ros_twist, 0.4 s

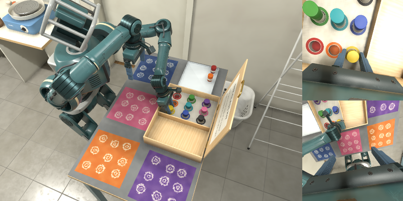R 352 -24 405, 0 0 -100, 0 -100 0, 110. L 481 63 49, 33 -1 -94, 0 -100 0, 39. Base. Camera 710 -641 1091, -27 55 -79, 92 38 -5

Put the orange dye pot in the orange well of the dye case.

right_twist: {linear: {x: 0.000, y: 0.000, z: 0.000}, angular: {x: 0.00, y: 0.00, z: 0.00}}
right_gripper: {position: 0.110}
left_twist: {linear: {x: 0.000, y: 0.000, z: 0.013}, angular: {x: 0.00, y: 0.00, z: 0.00}}
left_gripper: {position: 0.040}
cmd_vel: {linear: {x: 0.000, y: 0.000}, angular: {z: 0.000}}
